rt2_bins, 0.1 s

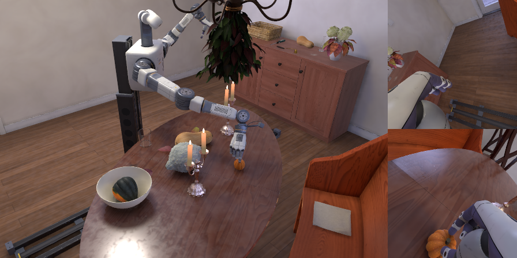R 677 -541 25, 2 -1 -100, -12 -99 1, 11, tips 15 29 124, 15 66 125, 6 44 75, -10 40 66, -21 39 59. L 388 490 363, 0 0 -100, -100 0 0, 96, tips 15 12 123, 21 -106 124, 4 -106 125, -13 -107 122, -28 -104 102. Base. Camera 638 -1903 1045, -13 84 -53, 99 15 0

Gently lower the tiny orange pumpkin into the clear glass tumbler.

0 128 128 128 128 128 128 242 128 130 128 128 127 128 128 128 128 128 128 128 128 128 128 128 128 128 128 128 128 0 128 128 128 128 128 128 128 128 128 128 128 128 128 128 128 128 128 128
